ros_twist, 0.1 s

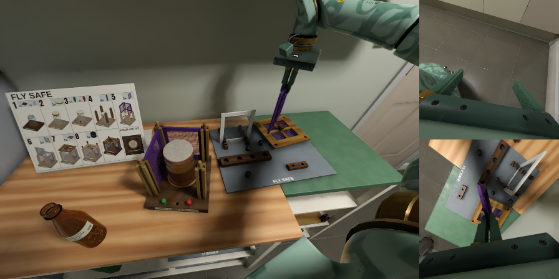R 483 -489 1101, -1 -1 -100, 87 49 -2, 5. L -97 336 468, -71 -1 -71, 12 98 -13, 110. Base. Head -27 44. Camera 150 -37 1350, 64 -32 -70, -45 -89 0

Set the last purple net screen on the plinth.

right_twist: {linear: {x: -0.094, y: 0.180, z: 0.084}, angular: {x: 0.01, y: 0.00, z: 0.74}}
right_gripper: {position: 0.000}
left_twist: {linear: {x: 0.000, y: 0.000, z: 0.000}, angular: {x: 0.00, y: 0.00, z: 0.00}}
left_gripper: {position: 0.110}
cmd_vel: {linear: {x: 0.000, y: 0.000}, angular: {z: 0.00}}
head: {pan: 0.00, tilt: 0.00}
